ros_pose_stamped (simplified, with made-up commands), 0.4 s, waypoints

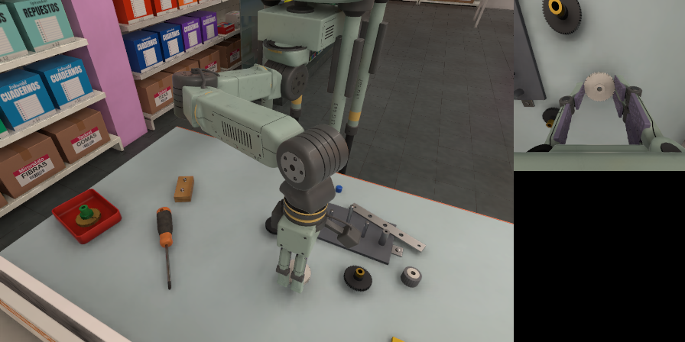R 706 319 46, 0 0 -100, 99 14 0, 48. Base. Camera 1002 440 520, -64 -45 -63, -57 82 0
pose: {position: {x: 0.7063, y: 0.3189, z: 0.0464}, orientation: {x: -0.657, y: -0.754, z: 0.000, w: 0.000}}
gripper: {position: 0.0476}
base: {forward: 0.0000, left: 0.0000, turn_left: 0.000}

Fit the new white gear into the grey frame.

pose: {position: {x: 0.6504, y: 0.3305, z: 0.1129}, orientation: {x: -0.656, y: -0.754, z: 0.001, w: 0.000}}
gripper: {position: 0.0429}
base: {forward: -0.0001, left: 0.0000, turn_left: 0.000}
